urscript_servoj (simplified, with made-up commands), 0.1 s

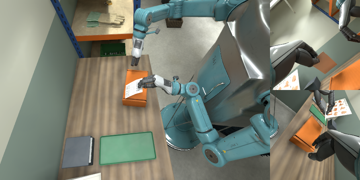R joints 67 39 -61 102 77 -74 -32, 491 -127 137, 12 -15 -98, 11 98 -14, 30, tips 15 24 124, 21 70 126, 4 69 126. L joints 10 16 -57 124 -76 -65 69, 444 63 179, 86 6 -50, -50 -3 -87, 0, tips 16 -43 123, 21 -54 124, 5 -54 124. Torso joints 306. Base. Camera 449 376 684, 4 -49 -87, -99 -12 2
right: servoj([1.1753, 0.6754, -1.0589, 1.7781, 1.3446, -1.2977, -0.5588])
right: rq_move(175)
right: set_thumb([0.015, 0.024, 0.124])
right: set_index([0.021, 0.070, 0.126])
right: set_middle([0.004, 0.069, 0.126])
left: servoj([0.1709, 0.2740, -1.0021, 2.1715, -1.3316, -1.1428, 1.2007])
left: rq_move(255)
left: set_thumb([0.016, -0.043, 0.123])
left: set_index([0.021, -0.054, 0.124])
left: set_middle([0.005, -0.054, 0.124])
set_torso([0.306])
set_base([0.000, 0.000, 0.0000])

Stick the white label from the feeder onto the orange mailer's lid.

right: servoj([1.1746, 0.6760, -1.0585, 1.7782, 1.3450, -1.2968, -0.5596])
right: set_thumb([0.015, 0.024, 0.125])
left: servoj([0.2296, 0.1363, -1.0647, 2.0194, -1.3706, -1.1495, 1.2117])
left: set_thumb([0.016, -0.050, 0.121])
left: set_index([0.021, -0.050, 0.123])
left: set_middle([0.004, -0.052, 0.124])
set_base([0.000, 0.000, -0.0003])
